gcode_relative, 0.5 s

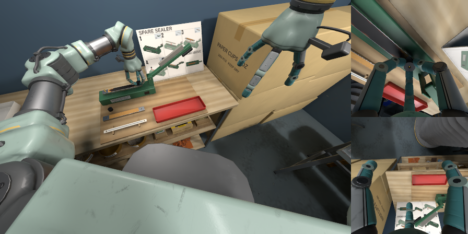R 423 -160 329, 0 0 -100, 0 100 0, 142, tips 0 -82 147, 71 41 147, -71 41 147. L 593 343 94, 0 0 -100, 96 27 0, 19, tips 0 17 146, 15 -8 146, -15 -9 146. Base. Camera 97 16 544, 55 12 -83, 21 -98 0

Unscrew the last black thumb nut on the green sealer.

T2 G91 G1 X-0.4 Y0.2 Z0.2 A0.0 B0.2 C61.6 S3.6
